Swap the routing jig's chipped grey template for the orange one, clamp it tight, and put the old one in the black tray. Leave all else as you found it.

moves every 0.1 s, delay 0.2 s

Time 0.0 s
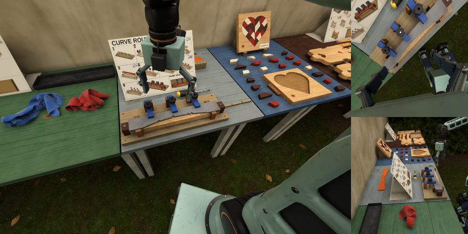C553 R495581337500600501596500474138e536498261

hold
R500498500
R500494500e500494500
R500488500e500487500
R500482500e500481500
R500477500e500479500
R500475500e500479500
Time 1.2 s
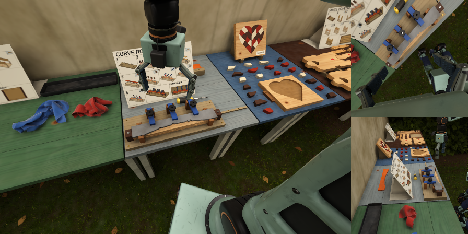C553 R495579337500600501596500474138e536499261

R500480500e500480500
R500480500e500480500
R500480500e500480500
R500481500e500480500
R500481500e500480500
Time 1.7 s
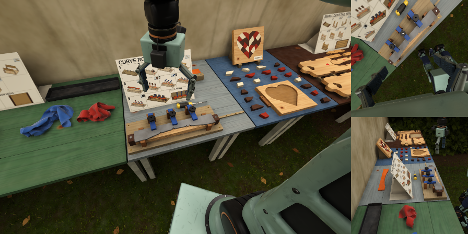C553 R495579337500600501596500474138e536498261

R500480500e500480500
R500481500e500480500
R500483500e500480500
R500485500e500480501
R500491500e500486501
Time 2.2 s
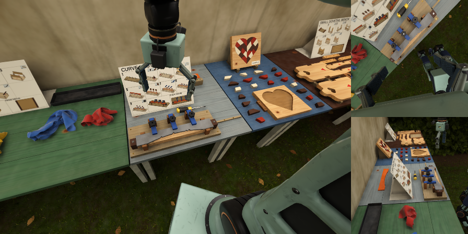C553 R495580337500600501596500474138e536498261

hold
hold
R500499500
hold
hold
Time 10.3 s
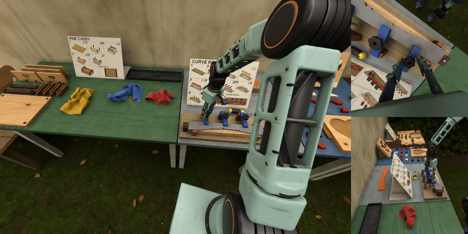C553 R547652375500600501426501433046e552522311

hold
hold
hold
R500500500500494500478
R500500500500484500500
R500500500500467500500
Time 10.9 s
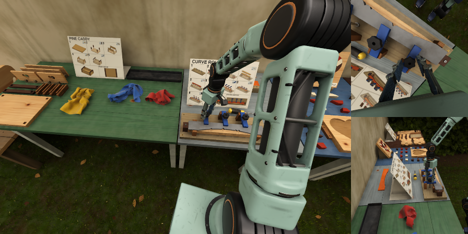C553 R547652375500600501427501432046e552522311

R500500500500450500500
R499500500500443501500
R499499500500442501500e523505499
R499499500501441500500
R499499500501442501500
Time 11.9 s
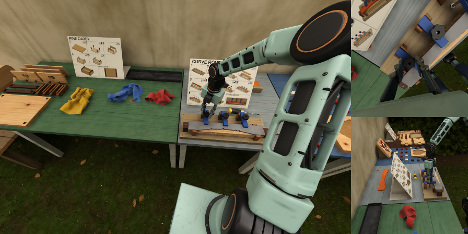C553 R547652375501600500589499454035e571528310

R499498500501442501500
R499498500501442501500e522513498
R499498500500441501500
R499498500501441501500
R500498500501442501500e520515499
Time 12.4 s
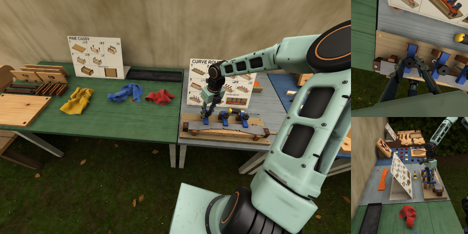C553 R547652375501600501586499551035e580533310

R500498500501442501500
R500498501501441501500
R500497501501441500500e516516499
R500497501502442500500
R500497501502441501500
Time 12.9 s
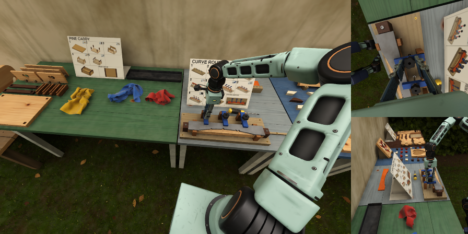C553 R547652375500600500481500598035e592543310

R500497501502442501500e514516498
R500497501502442501500
R500497501502446501500
R499497501502466501500e509509498
R499497501501488501500
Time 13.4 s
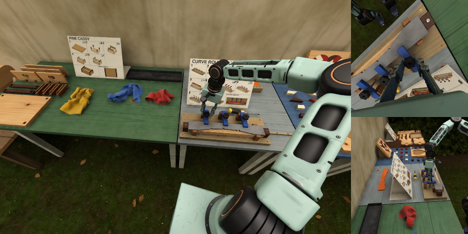C553 R547652375501600499407501537035e597550310

hold
hold
R500500500500500500500
hold
hold
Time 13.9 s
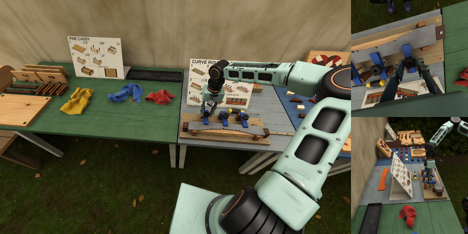C553 R547652375501600500400501506035e599553311

hold
R500500500500500500500
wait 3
R500500500500502500511
R500499501501508501500
R500498500500516501500
R500499500499533501500
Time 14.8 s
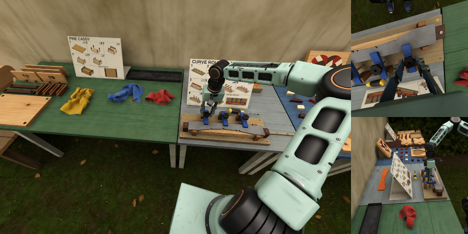C553 R547652375500600501401500510046e599552310

R500500500499550500500e492488500
R500500499499558500500
R499500500500558500500
R500500500499559500500e488485500
R500500500499559501500
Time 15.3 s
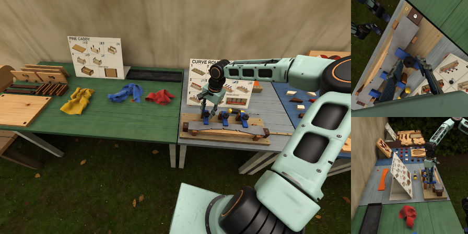C553 R547652375500600501445499584046e594545310

R501500500499558500500
R500499500499558500500e485485500
R499499500499559500500
R500500500499558500500
R500500500499558500500e483486500
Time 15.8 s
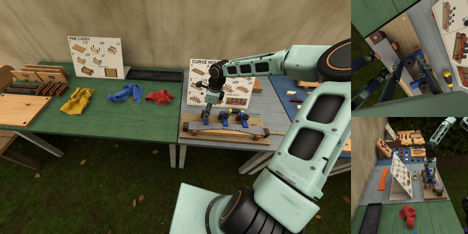C553 R547651375500600501552500585046e585537310

R500500500499559500500
R500500500500559500500
R500500500500559500500e482489500
R500500500499558501500
R501500500499558501500
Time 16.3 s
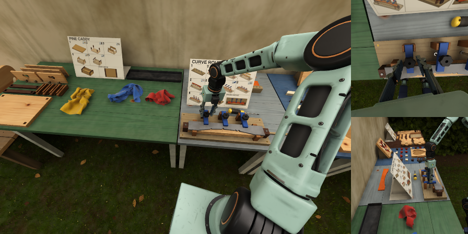C553 R547651375500600501600500490046e575529310

R500499500499558500500
R500499499499558500500e481492501
R500500500499558500500
R500501500499558500500
R500500501500559500500e480494500
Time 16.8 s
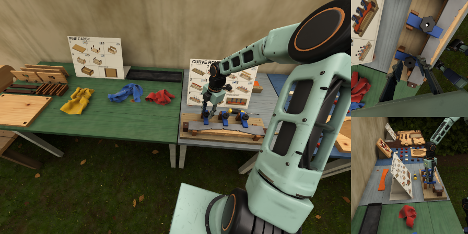C553 R548651375499600501545501411046e567526310

R500499500499558500500
R501500499499558500500
R500500500499554500500e483497500
R499500500500533500500
R500500500500511499500
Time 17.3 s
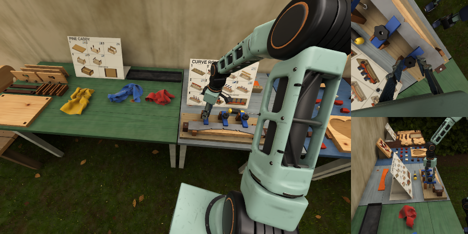C553 R547651375499600501433500426046e554522311

R500500500
hold
R500500500500499500478
R500500500500494500500
R500500500500485500500
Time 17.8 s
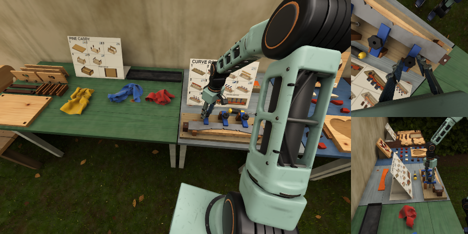C553 R547651376500600501426500433046e552522311

R500500500500467500500
R501500500501450500500e520503499
R501500500501442500500
R501500501501441500500
R501500501501441500500
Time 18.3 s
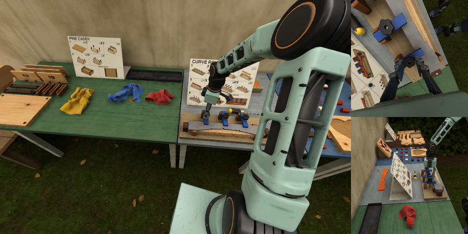C553 R547651375500600501475501403035e557523311

R501500501501441500500
R501500502502441500500e524508499
R501500502502441501500
R501500502502441501500
R501500502502442501500
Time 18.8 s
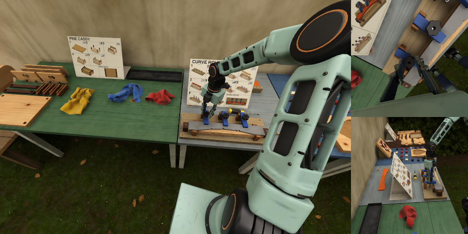C553 R547651375500600500577500436035e568526311

R500500502502441501500e523512498
R500500502502441501500
R500500502502441501500
R500500502501441501500
R499500502501441501500e523517499
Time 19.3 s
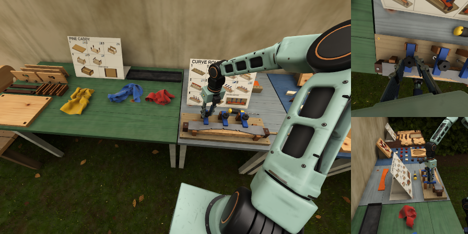C553 R548651375501600500591499541035e579532310

R499499502501441501500
R499499502501441501500
R499499502501441501500
R499499501501441501500e518518499
R499499501501442501500
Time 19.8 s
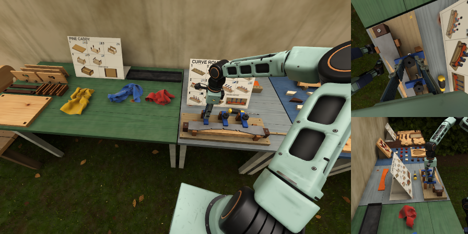C553 R548651375501600500503500600035e589540310

R499499501501442501500
R499499500501441501500e514517499
R499499500501441501500
R499499500502445501500
R499499500501466501500e509510497
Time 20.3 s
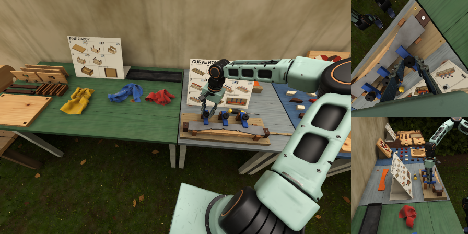C553 R547652375501600500407501536035e597551310

R500499500501488501500
hold
hold
R500499500500507502511
R500499500500516502500
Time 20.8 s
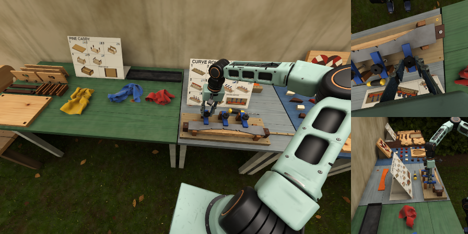C553 R548651375501600500400501507035e599553310

R500499500501533501500
R500501499500550500500e493487499
R499500499499557500500
R500500500499558501500
R500500500499559501500e489485499
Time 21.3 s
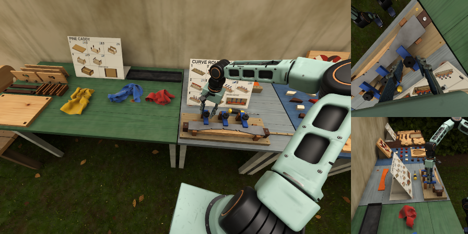C553 R547651375500600501428500570046e595547310

R500500500499559500500
R500500500499558500500e486485500
R500499500499558500500
R501500500499559500500e485486500
R500500501499558500500
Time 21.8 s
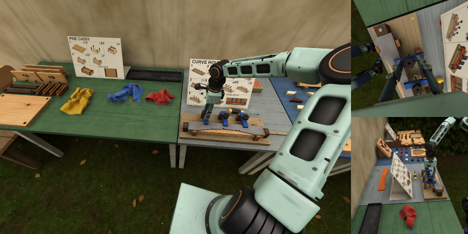C553 R547651375500600501532500595046e588539310

R500500500499558500500
R500499500500558500500e482486500
R500500500500559500500
R500500500499558501500
R500500500499558501500
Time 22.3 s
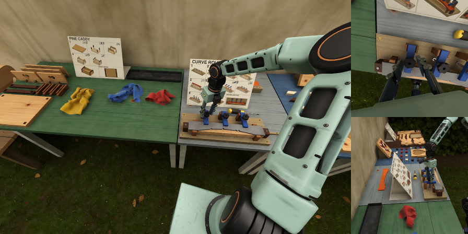C553 R547651375500600501599500513046e578531310

R500500500499558500500e482491500
R500500500499558500500
R500500500499559500500
R500499500499559500500
R500500500499558500500e482493500
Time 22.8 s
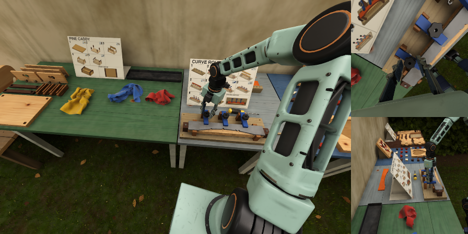C553 R547651375499600501555501416046e567526310

R500500500500558500500
R500500500499558500500
R500499500499558500500e482496501
R500500500499554500500
R501501499500533500500
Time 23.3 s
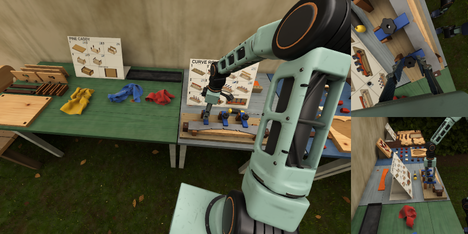C553 R547651376499600501459500409046e558523311

R500500500500511500500
hold
hold
R500500500500493499478
R500500500500484499500
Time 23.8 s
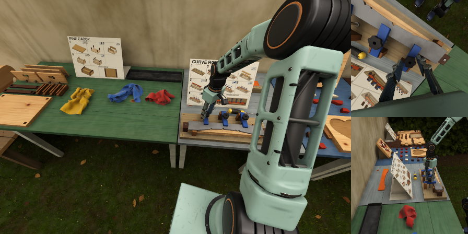C553 R547651375499600501425500433046e553522311

R500500500501467500500
R501500500501450500500e520503499
R501500501501442500500
R501500501501442500500
R501500501501442500500
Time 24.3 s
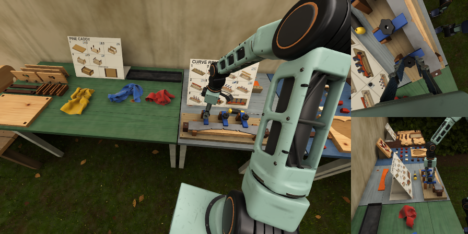C553 R547651375500600501487501401035e560523311

R501500501501441500500e522508498
R501500501501441500500
R501500502501442500500
R501500502502441501500
R501500502502442501500e523510499
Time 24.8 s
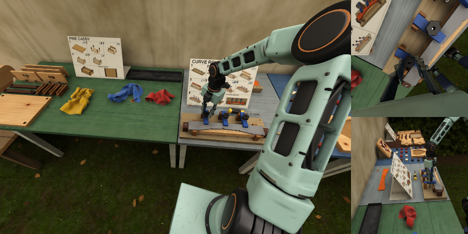C553 R547651375500600500577500436035e568526310

R500500502502441501500
R500500502501441501500
R500500502501441501500e522515499
R500500502502441501500
R499500502502442501500
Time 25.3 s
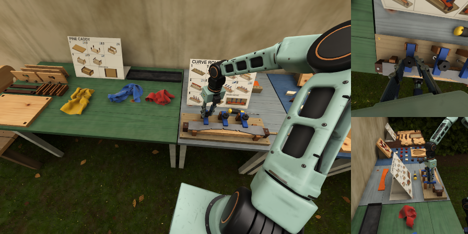C553 R548651375501600500586500551035e582534310

R499500502501441501500e520517500
R499500502501441500500
R499500501502441500500e517517499
R499500501501441501500
R499500501501441501500
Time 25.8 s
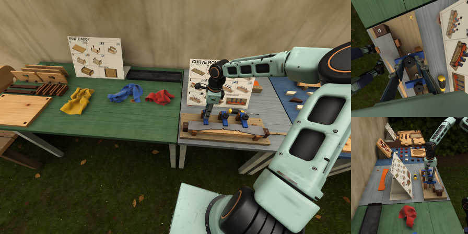C553 R548651375500600500503500600035e589540310

R499499501502441501500e514516499
R499499500502441501500
R499499500502442501500e513516499
R499499500502445501500
R499499500501466501500
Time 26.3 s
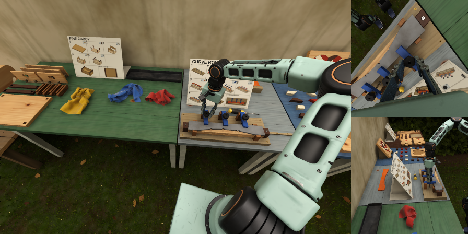C553 R548651375501600500407501536035e598551310

hold
hold
hold
R500499500501506501511
R500499500500515501500
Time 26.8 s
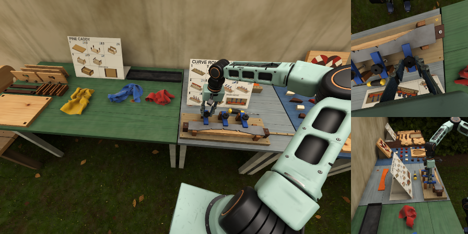C553 R547651375501600500400501507035e599553310

R500499500500533501500e498494498
R500501500500550501500
R500501499499558501500
R500500500499559500500e489485500
R500500500499559500500
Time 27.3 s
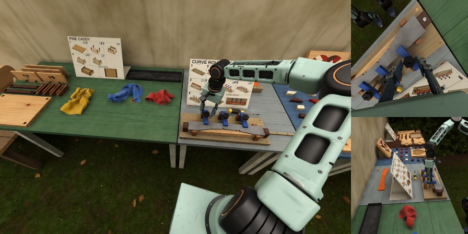C553 R547651375500600501428499570046e596547310

R501500500499559500500
R500499500499558500500e486485500
R500499500499558500500
R500500500499558500500
R500500500500559500500e484485500
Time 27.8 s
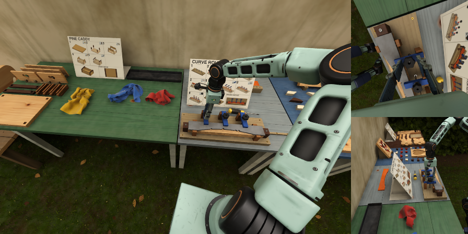C553 R547651375500600501531500595046e588539310

R500500500500559500500
R500500500499559501500
R500500501499558501500
R500500500499558500500e482489500
R500499500499559500500
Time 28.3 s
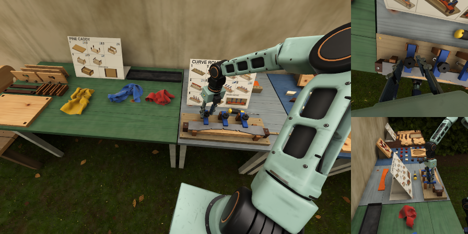C553 R547651375500600501597500524046e580532310

R500500500499558500500
R500500500499558500500e481491500
R500500500500558500500
R501500500500558500500
R500500500499558500500e482493501
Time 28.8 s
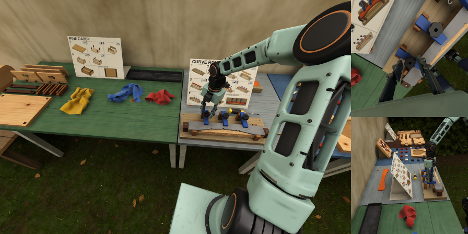C553 R547651375500600501564501423046e569527310

R500500500499558500500
R500500500499558500500
R500500499499559500500
R500499500500554500500e484497500
R500500500500533500500
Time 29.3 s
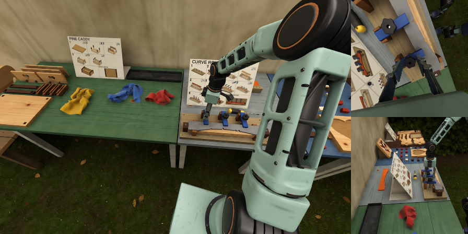C553 R547651375499600501458500409046e558523311

R500500500500511500500
hold
hold
R501500500500493500478
R500500500500484500500
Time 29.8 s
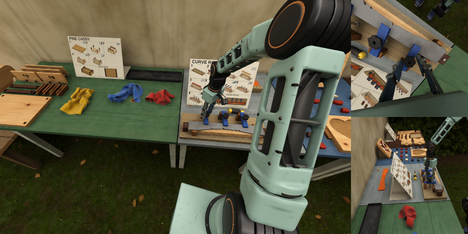C553 R547650376499600501425500433046e554522310

R500500500500467500500
R500500500501450500500
R501500500501442500500e521504499
R501500501501441499500
R501500501501441500500
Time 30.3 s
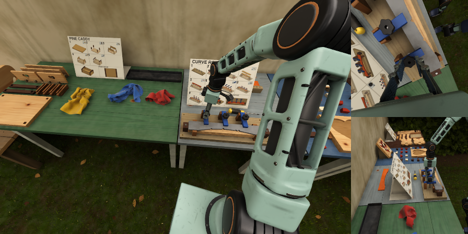C553 R547651375499600501475500403036e558523310

R502500501501442500500e522508498
R501500502502441500500
R501500502502442501500
R501500502502441501500
R501500502502441501500e524511499
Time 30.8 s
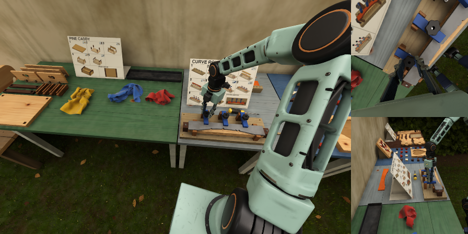C553 R547650375500600500576500435035e569526310

R500500503502441501500
R500500503502441501500
R500500503502441501500e522514499
R500500503501441501500
R499500502501441501500
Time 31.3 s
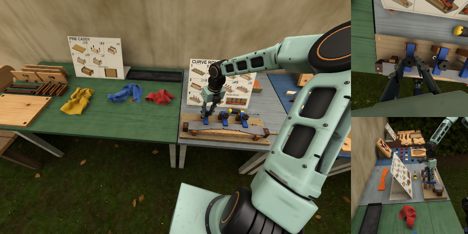C553 R548651375501600500591499541035e579532310

R499500502501442501500e520517499
R499500502501441501500
R498500502501441501500
R498500501501441501500e516517499
R498500501501441501500
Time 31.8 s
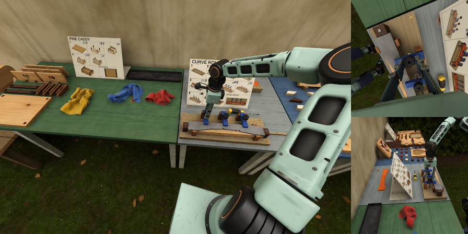C553 R548651375501600500492500600035e591542310

R498500501501441501500e515518499
R498500500502441501500
R499500500501441501500
R499500500501446501500e512516498
R499500500501466502500
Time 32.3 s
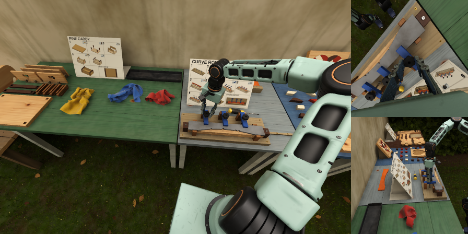C553 R548651375501600500407501536035e597551310

hold
R500500500500498501500
hold
hold
R500500500500507501511
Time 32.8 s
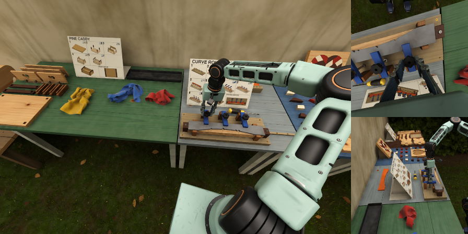C553 R547651375501600500400501506035e599553310

R500500500500516501500
R500499500500533501500
R500500499499550501500e494488499
R499500500499557500500
R500500500499558500500e489485500
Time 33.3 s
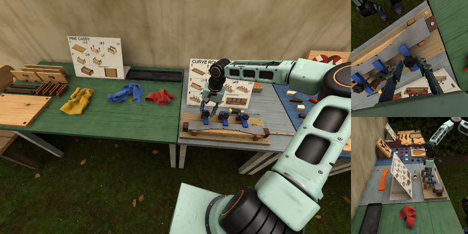C553 R547651375500600501410500543046e598551310

R500499500500558500500
R501500500499559500500e488484499
R500500500499559500500
R500500500499559500500e486485500
R500499500499558500500
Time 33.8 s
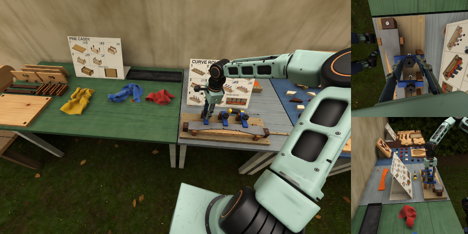C553 R548651375500600501510499600046e590541310

R500500500500559500500
R499500500500558500500e483486499
R500500500499558501500
R501500501499559501500
R500499500499559500500e481487501
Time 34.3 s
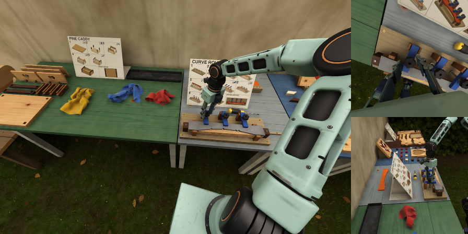C553 R547651375500600501589500545046e583534310

R499499500499558500500
R500500500499558500500
R500501500499558500500e481491500
R500500500500558500500
R501500499499559500500
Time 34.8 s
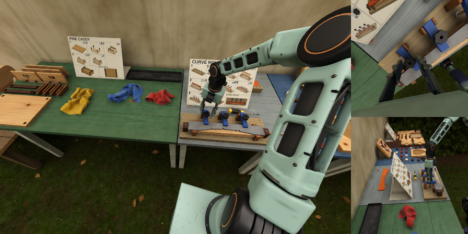C553 R547651375500600501580501439046e572528310

R500499500499558500500e481493501
R500500501499558500500
R500500500500559500500
R500500500500559500500e481495500
R500500500499554500500
